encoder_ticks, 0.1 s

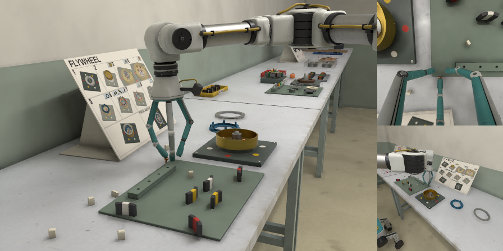R joints 98 46 -94 97 92 -89 -9, 633 -245 23, -6 0 -100, 50 87 -3, 27, tips 0 -21 200, 18 11 199, -15 9 198. Torso joints 256. Base. Camera 207 598 356, 39 -88 -26, -91 -41 0
3162,2571,981,3156,3098,1035,1948,27,0,-21,200,18,11,199,-15,9,198,256,0,0,2048

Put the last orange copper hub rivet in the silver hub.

3162,2571,981,3155,3098,1035,1946,28,0,-21,200,18,11,199,-17,10,199,255,0,0,2048
